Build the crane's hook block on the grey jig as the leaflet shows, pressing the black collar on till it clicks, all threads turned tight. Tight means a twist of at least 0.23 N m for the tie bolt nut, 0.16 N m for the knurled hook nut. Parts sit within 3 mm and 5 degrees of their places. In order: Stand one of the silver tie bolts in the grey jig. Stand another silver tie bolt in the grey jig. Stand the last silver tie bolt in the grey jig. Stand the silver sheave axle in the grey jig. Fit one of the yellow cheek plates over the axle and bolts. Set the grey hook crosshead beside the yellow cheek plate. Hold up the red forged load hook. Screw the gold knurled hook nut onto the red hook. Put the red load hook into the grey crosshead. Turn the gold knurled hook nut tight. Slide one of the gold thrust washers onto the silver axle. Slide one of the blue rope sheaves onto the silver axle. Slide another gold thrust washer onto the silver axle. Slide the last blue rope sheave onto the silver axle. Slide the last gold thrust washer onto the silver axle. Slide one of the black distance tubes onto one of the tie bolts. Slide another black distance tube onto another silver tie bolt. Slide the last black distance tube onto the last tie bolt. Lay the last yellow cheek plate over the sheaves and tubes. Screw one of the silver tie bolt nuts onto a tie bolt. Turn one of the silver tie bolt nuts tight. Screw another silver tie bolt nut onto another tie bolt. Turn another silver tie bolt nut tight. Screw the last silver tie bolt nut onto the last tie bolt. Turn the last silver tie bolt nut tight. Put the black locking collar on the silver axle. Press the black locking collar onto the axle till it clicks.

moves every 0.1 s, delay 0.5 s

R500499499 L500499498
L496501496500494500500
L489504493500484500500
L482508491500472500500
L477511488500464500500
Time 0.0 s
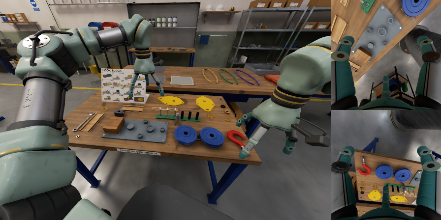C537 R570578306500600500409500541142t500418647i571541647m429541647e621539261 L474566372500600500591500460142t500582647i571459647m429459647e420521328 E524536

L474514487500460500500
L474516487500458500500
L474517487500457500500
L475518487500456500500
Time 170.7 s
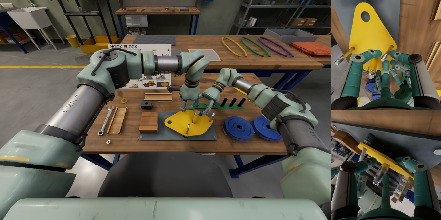C550 R543624343441562447574515435050t500467646i528517646m471517647e599577307 L524614343500600500456500590022t500519647i517491646m484491647e457548321 E500550

Lt500497498i496502498m503502498
Lt500495496i493504495m506503495
Ri491496497 Lt500494496i492505495m506503495
Lt500494497m506503497
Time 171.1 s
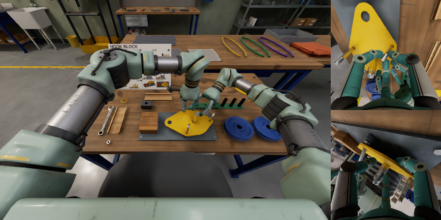C550 R543624343442562447575515435049t500467646i528516646m471517647e599577307 L524614343500600500456500590014t500514647i514492647m487493647e457548321 E500550

Ri491497497 Lt500495499i495504498m504502499
Lt500496499
hold
Li495505497
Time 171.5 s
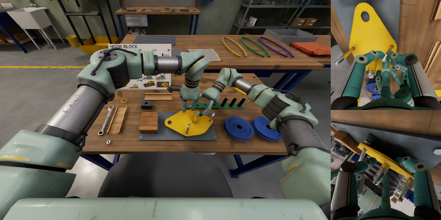C550 R543624343442562447575515435049t500467646i528516646m471517647e599577307 L524614343500600500456500590007t500512646i511493646m492495645e457548321 E500550

hold
hold
hold
L499497501500505499500
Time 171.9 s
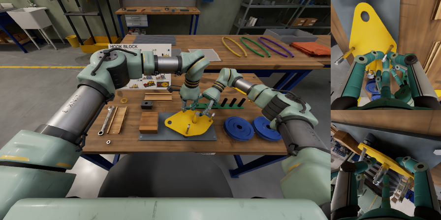C550 R543624343442562447575515435050t500467646i528516646m471517647e599577307 L524614343500600500456500590006t500511646i511493646m492495645e457548321 E500550

L499496503500510499500
L498496505500514500500
L498496506500515500500
L499496507500516500500
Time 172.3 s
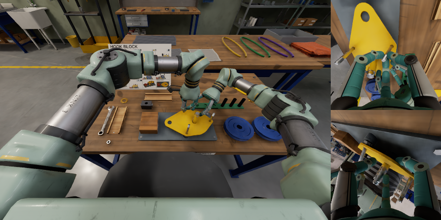C550 R543624343441562447575515435050t500467646i528516646m471517647e599577307 L524614343500600500456500590006t500511646i511493646m492495645e457548321 E500550

L499495507500516500500
Ri491498498 L499495507500516500500
L499496507501515500500
L499497505501511500500
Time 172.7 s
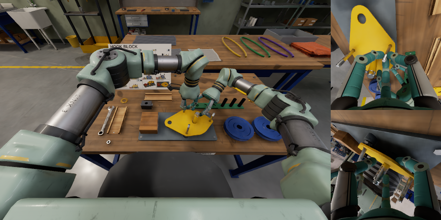C550 R543624343442562447575515435050t500467646i528516646m471517647e599577307 L524613344500600500465500594006t500511646i511494646m492495646e457547321 E500550

Ri490497497
L499498500500503500500t500495497i494504496m504503497
Lt500494497i493505496m505504497
Lt500493497i493505496m506504496
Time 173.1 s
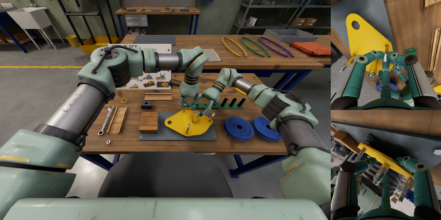C550 R543624343442562447575515435050t500467646i529516647m471517647e599577307 L524612347500600500482500598006t500511646i511494646m492495645e458546321 E500550

hold
hold
R500496499i489497496 L499498498500498500500
L499499497500496500500
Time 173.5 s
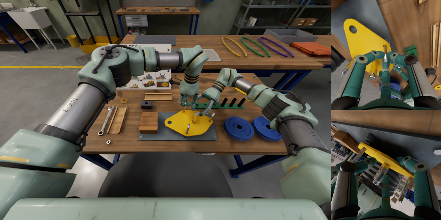C550 R543624343442562447575515435050t500467646i529517647m471517647e599577307 L524612348500600500489500599006t500511646i511494645m492496645e459545321 E500550

R501497500 L499499497500494500500
R501497500 L499500497500494499500
L499501498
L499503498
L500504498500499500500
L500504498
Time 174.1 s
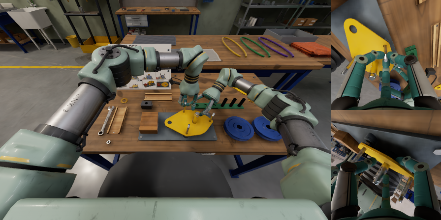C550 R543624344441561447574515435050t500467646i529517647m471517647e599577307 L524612348500600500488500599005t500511646i511494645m492496645e459545321 E500550

hold
Ri491496496
hold
L498499498
